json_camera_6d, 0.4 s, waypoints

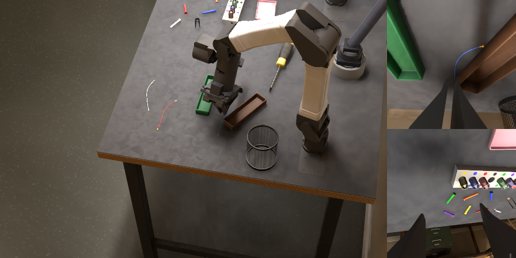R 192 -566 2078, -39 67 63, 10 72 -69, 75. L 84 -53 1797, -17 84 51, 86 38 -35, 10. Camera 1421, -4 -61 -79
{"right": {"position": [0.192, -0.566, 2.078], "rotation": [0.915, 0.206, 0.345, 0.100, 0.715, -0.692], "gripper": 0.075}, "left": {"position": [0.084, -0.053, 1.797], "rotation": [0.485, -0.380, 0.787, 0.859, 0.378, -0.346], "gripper": 0.010}}

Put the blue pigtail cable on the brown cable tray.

{"right": {"position": [0.192, -0.566, 2.078], "rotation": [0.915, 0.206, 0.346, 0.100, 0.715, -0.692], "gripper": 0.075}, "left": {"position": [0.087, -0.039, 1.812], "rotation": [0.490, -0.378, 0.785, 0.856, 0.376, -0.354], "gripper": 0.010}}
